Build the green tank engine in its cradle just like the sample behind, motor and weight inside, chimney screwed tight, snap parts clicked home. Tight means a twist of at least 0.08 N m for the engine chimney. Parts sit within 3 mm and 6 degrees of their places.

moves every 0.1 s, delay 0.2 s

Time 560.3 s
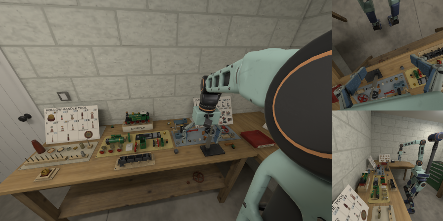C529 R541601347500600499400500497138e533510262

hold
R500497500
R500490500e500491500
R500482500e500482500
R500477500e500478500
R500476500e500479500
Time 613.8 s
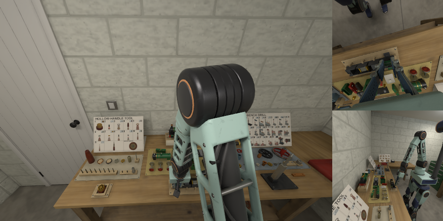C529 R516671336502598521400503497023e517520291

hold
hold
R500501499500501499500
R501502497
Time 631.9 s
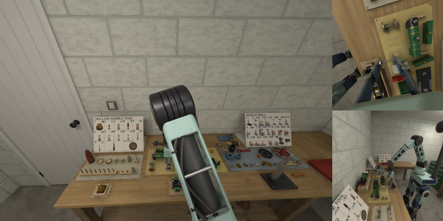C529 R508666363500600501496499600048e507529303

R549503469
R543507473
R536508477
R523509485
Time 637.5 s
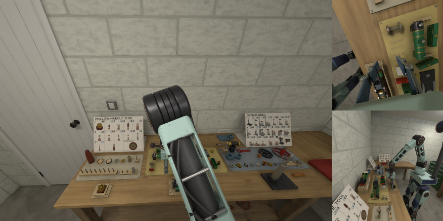C529 R493669366500600499497501600062e495537306

R466508517
R479508510
R490507505
R497505502
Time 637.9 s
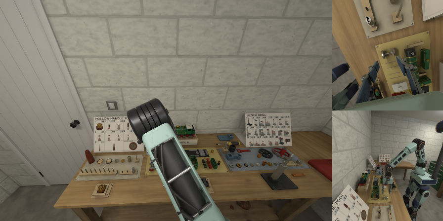C529 R476673374500600499497501600062e487545309

R500504500
R501503500
hold
R500501500
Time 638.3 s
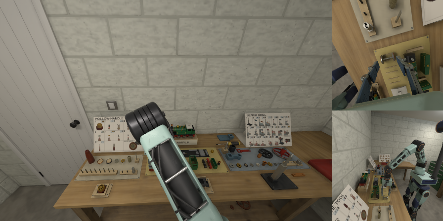C529 R474675374500600500497500600062e487546310

hold
hold
hold
R500509500
R500517500500499499500
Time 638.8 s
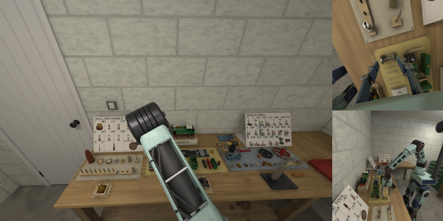C529 R474675374500600500497500600062e487546310

R500519501
R500514500
R500508500
hold
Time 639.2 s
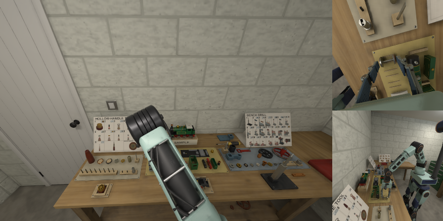C529 R474682374501600500496500600062e485551313

R500500500
R500499500500500500476
hold
R500500500
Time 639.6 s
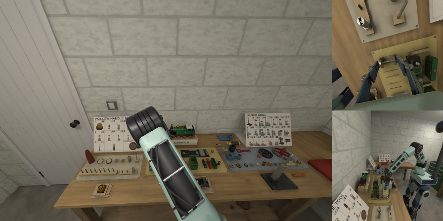C529 R474683374500600500496500600060e485551313

hold
hold
hold
hold
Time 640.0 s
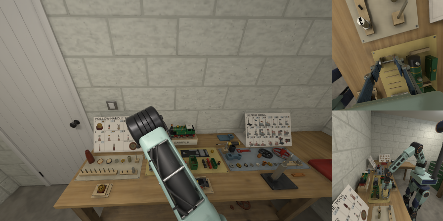C529 R474683374501600500496500600048e485551313

hold
R500497500
R503492498
R519480489
R536470479
R545468473
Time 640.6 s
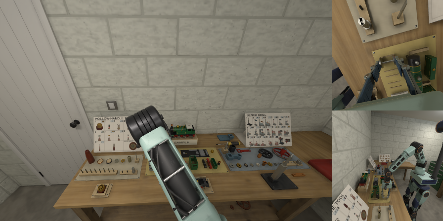C529 R476680373501600500496500600048e487547310

R547474471499501500500
R548481471
R549486471
R551493470
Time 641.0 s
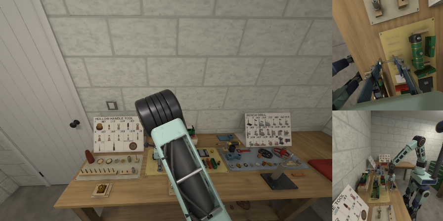C529 R495668362499600501497499600048e500531302

R549500471
R543505475
R535507479
R522508486
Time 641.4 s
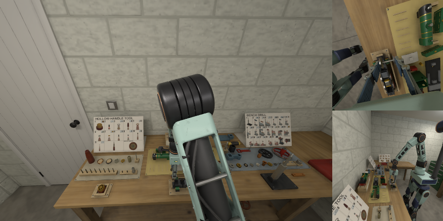C529 R516666349499600500497500600048e512524297

R511509493
R504508498
R501506500
R500504500
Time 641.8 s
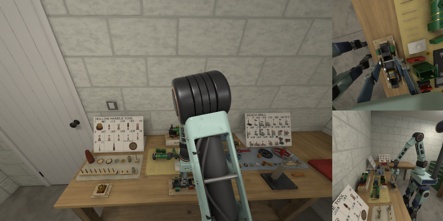C529 R525670344500600500497500600048e515524299

R500502500
R500501500
hold
hold
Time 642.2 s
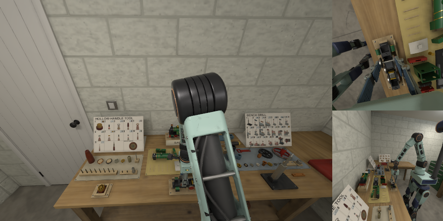C529 R525671344500600500497500600048e514525300

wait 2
R499500500
R499501500501500500500
R499502500501499500500
R500503500
R500504500
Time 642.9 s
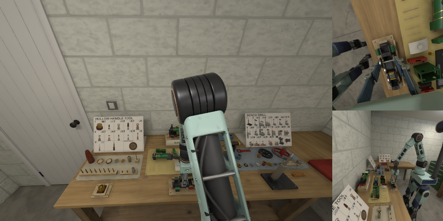C529 R525671344500600500497500600048e515525301

R500504500
R500503500
R500504500
R500504500
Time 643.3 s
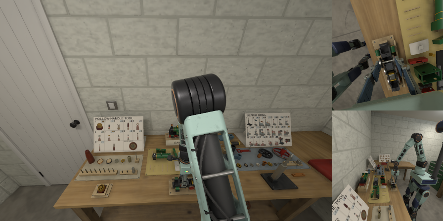C529 R524673344500600501496499600048e515526302

R500503500
R500503499
R500503499
R500503500
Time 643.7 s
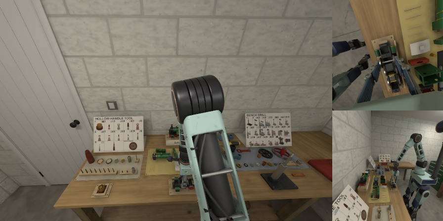C529 R524674344500600501496499600048e515527303

R500505501
R500500500
hold
hold
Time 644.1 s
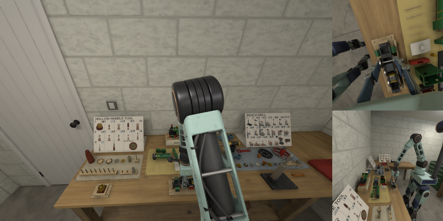C529 R525675344500600501496499600048e515527304

hold
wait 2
R500500501
hold
R499501502
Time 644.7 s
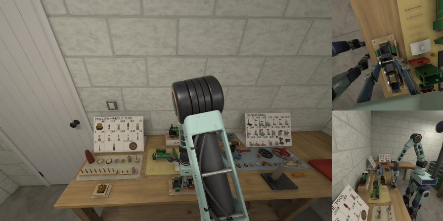C529 R525675344500600501496499600048e515527303

hold
hold
R500500501
R500501501
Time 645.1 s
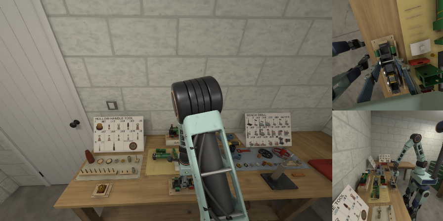C529 R524675344500600500496500600048e514527304

R500502501
R500503500
R500504500
R500506500
R500506500
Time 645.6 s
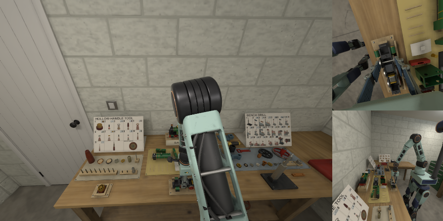C529 R524676344500600500496500600048e515528305

R500505500
R500505500
R500506500
R500506500
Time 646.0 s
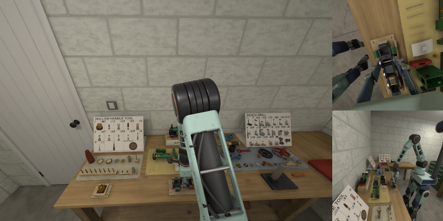C529 R524679344500600501496499600048e515529307

R500505500
R500503500
hold
hold
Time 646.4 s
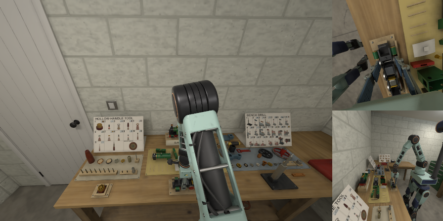C529 R524681344500600500496500600048e515531309

R500500500
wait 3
R500500500500500500510
R500500500500500500507
hold
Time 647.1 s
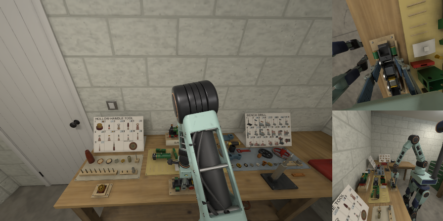C529 R524681344500600500496500600050e515530308

hold
R500497500
R500486501
R500477502500500500530
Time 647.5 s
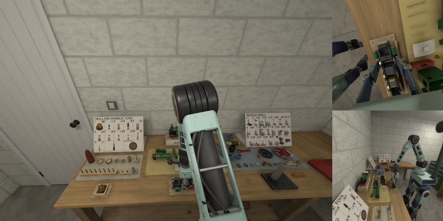C529 R524680344500600501496499600056e515530308

R502480505
R505487513500501500500
R511491529499502500500
R516494541499503500500
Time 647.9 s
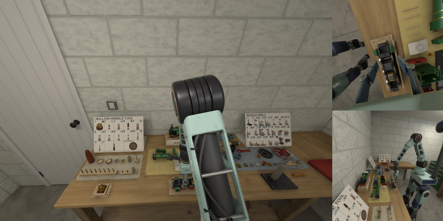C529 R526672347500600501497499600080e515526303

R518500545500503500500
R518507543500503500500
R515512537500503500500
R511514528501502500500
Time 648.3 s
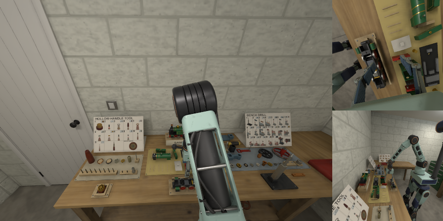C529 R533672366500600499501501600086e516534313

R506512517
R503509507
R501507502
R500505501
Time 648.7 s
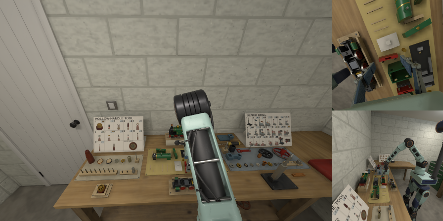C529 R536677374500600499503501600086e517540320

hold
R500502500
hold
hold
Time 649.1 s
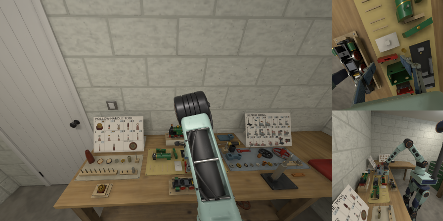C529 R536679374500600500503500600086e518541321

hold
R500507500
R500514501500501499500
R500514501
